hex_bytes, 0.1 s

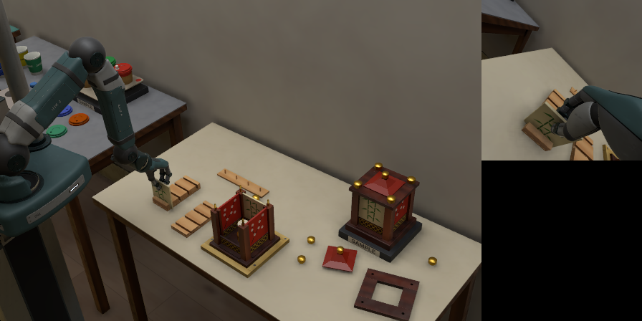R -359 1275 1636, 2 100 -1, 67 0 74, 3, tips 15 38 125, 24 56 125, 7 55 125. Base. Camera 1361, -4 59 81, 100 7 0

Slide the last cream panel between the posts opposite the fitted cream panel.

800800800800800800FFF800800800800800800800800800800800800
